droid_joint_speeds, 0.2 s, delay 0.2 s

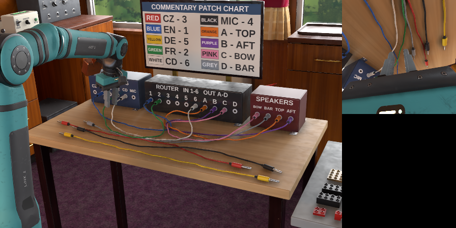R joints -25 2 102 12 70 -69, 619 303 98, 0 22 -98, -100 0 0, 24. Camera -293 -977 648, 64 68 -36, 71 -70 -5

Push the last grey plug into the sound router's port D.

[-0.12, 0.04, -0.01, 0.03, 0.04, -0.26, 0.79]
